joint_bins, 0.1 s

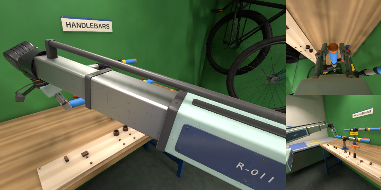R joints -21 98 160 160 -25 -97 109, 808 186 949, 16 -39 -91, 98 0 18, 37. Torso joints 553. Base. Camera 211 315 1242, 66 -63 -42, -68 -73 3

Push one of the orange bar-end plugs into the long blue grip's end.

128 128 128 128 128 128 128 118 128 128 128 128
